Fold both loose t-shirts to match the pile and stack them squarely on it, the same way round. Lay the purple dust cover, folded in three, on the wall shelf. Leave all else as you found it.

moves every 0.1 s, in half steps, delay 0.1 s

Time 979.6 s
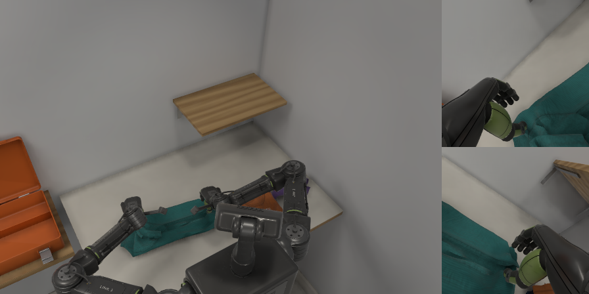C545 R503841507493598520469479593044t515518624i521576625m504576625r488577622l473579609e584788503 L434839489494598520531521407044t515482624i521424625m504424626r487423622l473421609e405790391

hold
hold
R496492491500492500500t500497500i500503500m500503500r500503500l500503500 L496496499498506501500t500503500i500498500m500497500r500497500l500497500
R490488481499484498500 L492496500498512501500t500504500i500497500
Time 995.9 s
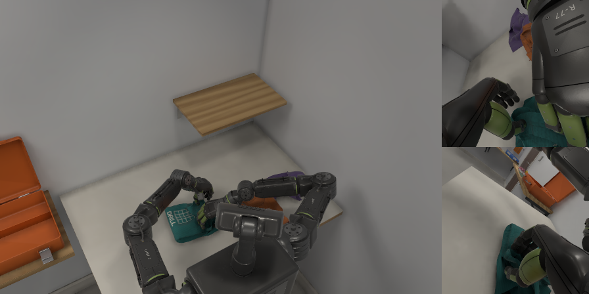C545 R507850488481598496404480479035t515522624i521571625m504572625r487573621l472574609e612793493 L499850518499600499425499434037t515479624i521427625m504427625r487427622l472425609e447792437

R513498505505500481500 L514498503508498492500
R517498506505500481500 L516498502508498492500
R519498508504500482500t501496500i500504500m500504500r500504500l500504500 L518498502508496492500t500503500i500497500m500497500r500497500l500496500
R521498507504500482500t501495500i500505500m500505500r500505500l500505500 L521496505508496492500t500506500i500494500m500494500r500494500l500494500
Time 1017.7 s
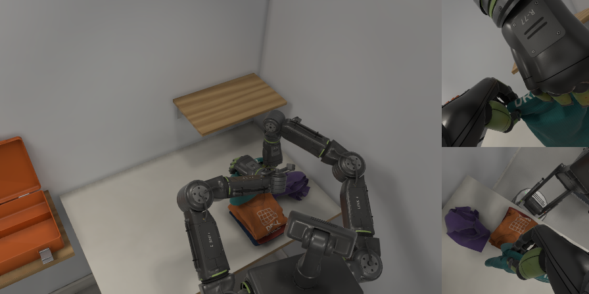C545 R562788522477582552534557425005t518539623i521559625m504559624r487556622l472557609e623751477 L534788504471588537554547430004t514457621i521438625m504439624r487442622l473440610e496741433

hold
hold
hold
R497498497
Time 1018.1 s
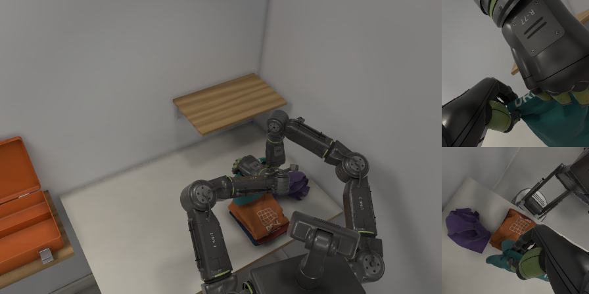C545 R564787522476582552534557425005t518539623i521559625m504559624r487556622l472557609e623751477 L536787504471588537554547430004t514457621i521438625m504439624r487442622l473440610e497741433

hold
hold
hold
hold
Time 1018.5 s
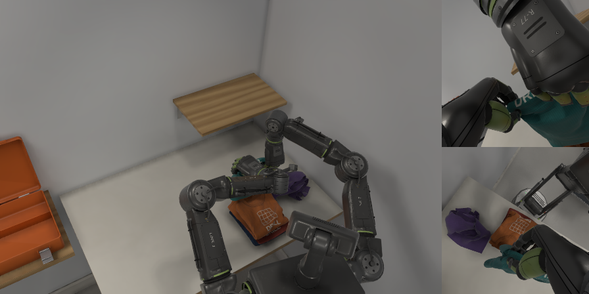C545 R564787522476582552534557425005t518539623i521559625m504559624r487556622l472557609e623751477 L536787504471588537554547430004t514457621i521438625m504439624r487442622l473440610e496741433

hold
hold
hold
hold
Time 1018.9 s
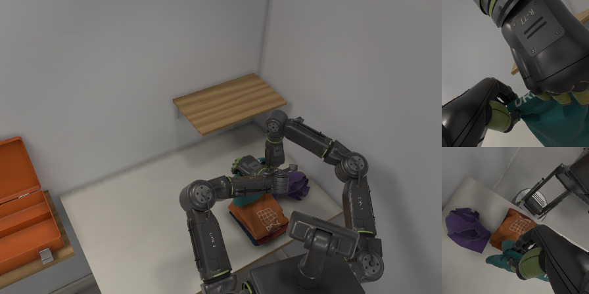C545 R564787522476582552534557425005t518539623i521559625m504559624r487556622l472557609e623751477 L536787504471588537554547430004t514457621i521438625m504439624r487442622l473440610e496741433

hold
hold
hold
hold
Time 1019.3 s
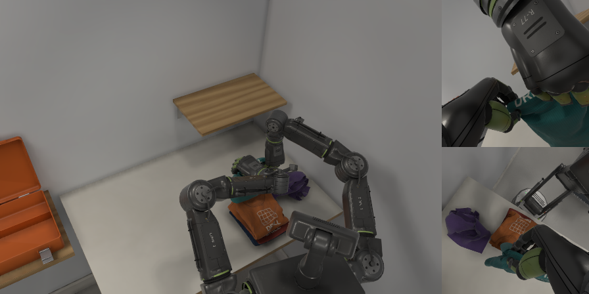C545 R564787522476582552534557425005t518539623i521559625m504559624r487556622l472557609e623751477 L536787504471588537554547430004t514457621i521438625m504439624r487442622l473440610e496741433

hold
hold
hold
hold
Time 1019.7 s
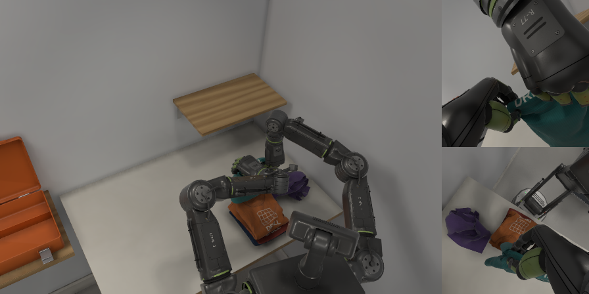C545 R564787522476582552534557425005t518539623i521559625m504559624r487556622l472557609e623751477 L536787504471588537554547430004t514457621i521438625m504439624r487442622l473440610e496741433

hold
hold
hold
hold
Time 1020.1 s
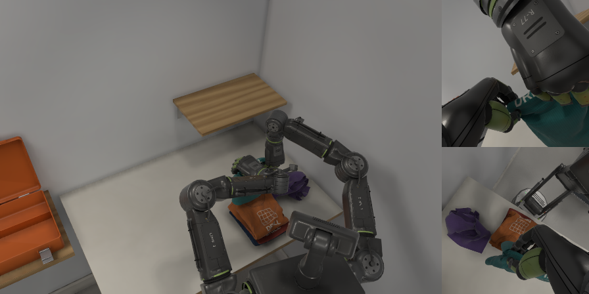C545 R564787522476582552534557425005t518539623i521559625m504559624r487556622l472557609e623751477 L536787504471588537554547430004t514457621i521438625m504439624r487442622l473440610e496741433

hold
hold
hold
hold
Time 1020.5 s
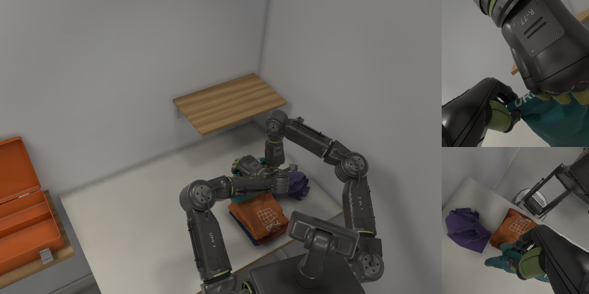C545 R564787522476582552534557425005t518539623i521559625m504559624r487556622l472557609e623751477 L536787504471588537554547430004t514457621i521438625m504439624r487442622l473440610e496741433

hold
hold
hold
hold
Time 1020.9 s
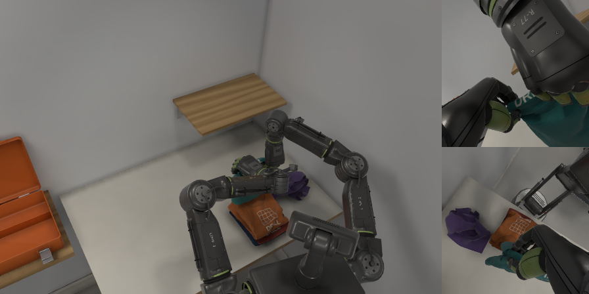C545 R564787522476582552534557425005t518539623i521559625m504559624r487556622l472557609e623751477 L536787504471588537554547430004t514457621i521438625m504439624r487442622l473440610e496741433

hold
hold
R498500508 L498500508
R495502519 L495502521
